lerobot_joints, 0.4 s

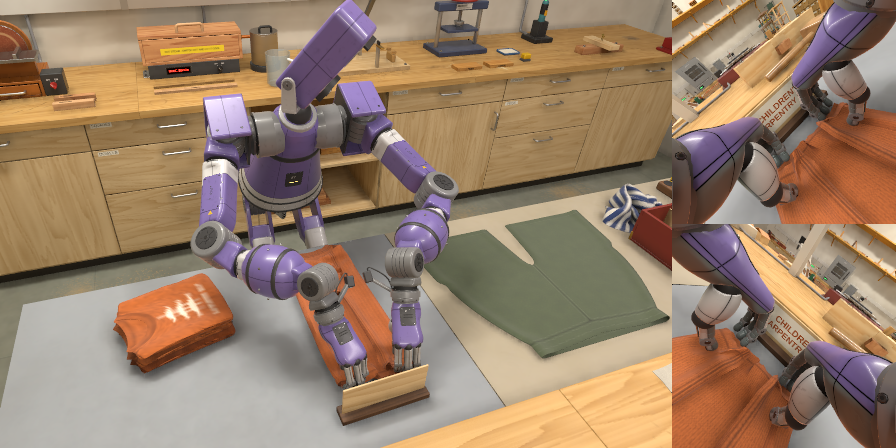R joints 91 19 -59 73 38 -66 31, 672 -49 820, 2 0 -100, 97 26 2, 33, tips 15 23 125, 21 71 126, 4 71 125, -12 71 122. L joints 100 26 -76 75 48 -58 39, 670 67 820, 2 0 -100, -96 26 -2, 33, tips 15 -23 124, 21 -71 125, 4 -71 125, -12 -72 122. Torso joints 361. Base. Camera 1309 -327 1721, -76 28 -58, 33 94 2
{"right_j1.pos": 91.2, "right_j2.pos": 19.3, "right_j3.pos": -59.0, "right_j4.pos": 73.5, "right_j5.pos": 38.0, "right_j6.pos": -65.9, "right_j7.pos": 31.3, "right_grip.pos": 34, "right_thumb_x.pos": 15.2, "right_thumb_y.pos": 22.9, "right_thumb_z.pos": 124.5, "right_index_x.pos": 20.9, "right_index_y.pos": 71.0, "right_index_z.pos": 125.8, "right_middle_x.pos": 4.0, "right_middle_y.pos": 70.9, "right_middle_z.pos": 124.9, "right_ring_x.pos": -12.4, "right_ring_y.pos": 71.1, "right_ring_z.pos": 121.8, "left_j1.pos": 100.4, "left_j2.pos": 25.7, "left_j3.pos": -75.9, "left_j4.pos": 75.4, "left_j5.pos": 48.0, "left_j6.pos": -58.3, "left_j7.pos": 38.7, "left_grip.pos": 35, "left_thumb_x.pos": 15.0, "left_thumb_y.pos": -22.8, "left_thumb_z.pos": 124.1, "left_index_x.pos": 21.1, "left_index_y.pos": -70.7, "left_index_z.pos": 125.2, "left_middle_x.pos": 3.8, "left_middle_y.pos": -71.3, "left_middle_z.pos": 125.1, "left_ring_x.pos": -12.5, "left_ring_y.pos": -71.6, "left_ring_z.pos": 121.8, "t1.pos": 360.6, "forward.pos": 0.0, "left.pos": 0.0, "turn_left.pos": 0.0}

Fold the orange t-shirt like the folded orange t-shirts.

{"right_j1.pos": 90.9, "right_j2.pos": 19.3, "right_j3.pos": -59.0, "right_j4.pos": 73.3, "right_j5.pos": 37.7, "right_j6.pos": -65.5, "right_j7.pos": 31.3, "right_grip.pos": 34, "right_thumb_x.pos": 15.5, "right_thumb_y.pos": 22.7, "right_thumb_z.pos": 124.4, "right_index_x.pos": 20.9, "right_index_y.pos": 71.0, "right_index_z.pos": 125.8, "right_middle_x.pos": 3.8, "right_middle_y.pos": 70.2, "right_middle_z.pos": 124.9, "right_ring_x.pos": -12.5, "right_ring_y.pos": 71.0, "right_ring_z.pos": 121.8, "left_j1.pos": 100.2, "left_j2.pos": 25.6, "left_j3.pos": -75.9, "left_j4.pos": 75.1, "left_j5.pos": 47.8, "left_j6.pos": -58.0, "left_j7.pos": 38.7, "left_grip.pos": 35, "left_thumb_x.pos": 15.2, "left_thumb_y.pos": -23.2, "left_thumb_z.pos": 124.2, "left_index_x.pos": 21.1, "left_index_y.pos": -71.3, "left_index_z.pos": 125.4, "left_middle_x.pos": 3.7, "left_middle_y.pos": -71.4, "left_middle_z.pos": 125.0, "left_ring_x.pos": -12.5, "left_ring_y.pos": -71.5, "left_ring_z.pos": 121.8, "t1.pos": 360.6, "forward.pos": 0.0, "left.pos": 0.0, "turn_left.pos": 0.0}
